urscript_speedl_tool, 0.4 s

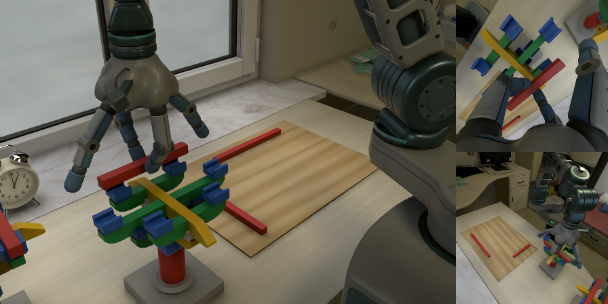R -121 330 543, 0 100 0, -69 0 73, 12, tips 0 -16 157, 112 0 148, 0 15 158, -111 0 148. Base. Camera 568, 0 51 86, 100 -1 0

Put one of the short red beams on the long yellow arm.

speedl(in_tool([0.001, 0.000, 0.006, 0.00, 0.00, 0.02]), a=5)
rq_move(255)
set_thumb([0.000, 0.000, 0.000])
set_index([0.000, 0.000, 0.000])
set_middle([0.000, 0.000, 0.000])
set_ring([0.000, 0.000, 0.000])
set_base([0.000, 0.000, 0.000])
